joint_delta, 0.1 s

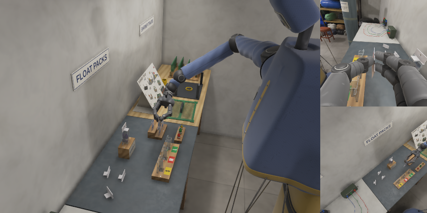R joints 69 74 -101 101 -21 50 130, 634 -323 239, 1 94 -33, 100 -1 2, 0, tips 0 -10 176, 15 10 178, -15 10 178. Torso joints 940. Base. Camera 288 994 1103, 22 -84 -50, -96 -27 3

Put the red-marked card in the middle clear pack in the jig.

R481487505550502408505500t500504498i500496498m500496499 B500500500
